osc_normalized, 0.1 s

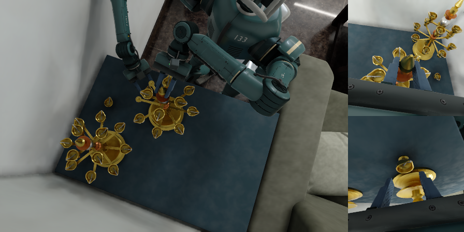R 456 -122 69, 8 56 -82, -99 15 0, 54. L 465 22 353, 72 25 -64, 33 -94 0, 27. Base. Camera 596 225 1120, -13 -15 -98, -74 68 0

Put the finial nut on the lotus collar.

[0.004, 0.013, -0.045, 0.000, 0.000, 0.000, 0.03, 0.001, 0.000, -0.020, 0.000, 0.000, 0.000, 0.98, 0.000, 0.000, 0.000]
